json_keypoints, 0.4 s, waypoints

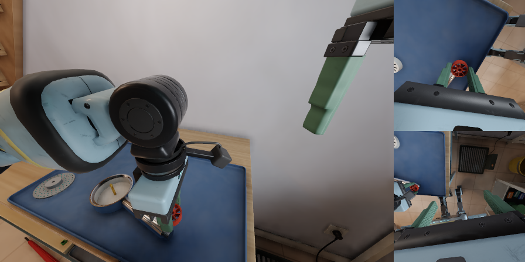R 387 -192 286, 0 0 -100, 0 -100 0, 110. L 403 49 87, 0 0 -100, -98 18 0, 36. Base. Camera 255 0 346, 88 0 -48, 0 -100 0
{"right": {"points": [386.7, -192.2, 406.1, 386.8, -126.8, 286.4, 386.9, -256.8, 285.9]}, "left": {"points": [403.2, 49.1, 207.3, 375.0, 54.3, 87.4, 430.6, 44.4, 87.2]}, "base": [0.0, 0.0, 0.000]}

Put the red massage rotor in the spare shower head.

{"right": {"points": [386.6, -192.1, 406.2, 386.7, -126.7, 286.4, 386.8, -256.7, 286.1]}, "left": {"points": [472.3, 183.8, 212.7, 447.2, 189.1, 92.8, 496.9, 180.3, 92.6]}, "base": [-0.2, 0.3, 0.000]}
